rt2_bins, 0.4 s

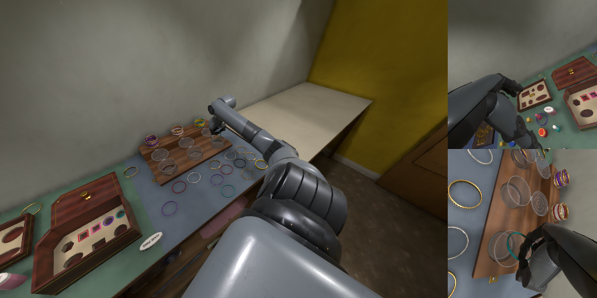R 537 -629 101, -1 -50 -87, 74 58 -34, 0, tips 17 37 107, 24 51 108, 6 45 64, -14 43 56. L 537 273 383, 0 0 -100, -100 0 0, 96, tips 17 13 122, 29 -106 123, 6 -107 125, -18 -107 121. Base. Head -54 43. Camera 99 -67 630, 43 -59 -68, -81 -59 0

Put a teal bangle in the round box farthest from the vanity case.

0 128 127 121 129 127 128 255 128 128 128 128 128 128 128 128 128 128 128 128 128 128 128 128 128 128 0 128 128 128 128 128 128 128 128 128 128 128 128 128 128 128 128 128
